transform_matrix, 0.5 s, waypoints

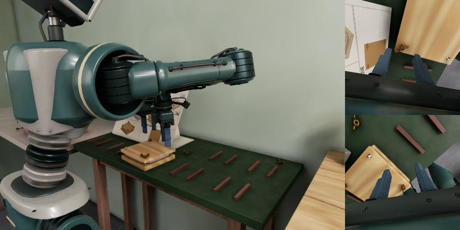R 341 -112 112, 5 -3 -100, -58 -81 0, 47. L 426 61 103, 1 0 -100, -100 6 -1, 43. Base. Camera -314 -694 434, 74 62 -25, 64 -77 -2
right matrix: 0.813 -0.581 0.050 0.341 -0.580 -0.814 -0.033 -0.112 0.059 -0.002 -0.998 0.112; gripper: 0.047
left matrix: -0.060 -0.998 0.007 0.426 -0.998 0.060 -0.004 0.061 0.004 -0.007 -1.000 0.103; gripper: 0.043
base: 0.000 0.000 0.000

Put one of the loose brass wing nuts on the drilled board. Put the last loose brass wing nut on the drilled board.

right matrix: 0.793 -0.584 0.173 0.469 -0.572 -0.812 -0.119 -0.255 0.210 -0.004 -0.978 0.112
left matrix: 0.181 -0.976 0.126 0.453 -0.981 -0.187 -0.044 -0.027 0.067 -0.115 -0.991 0.111
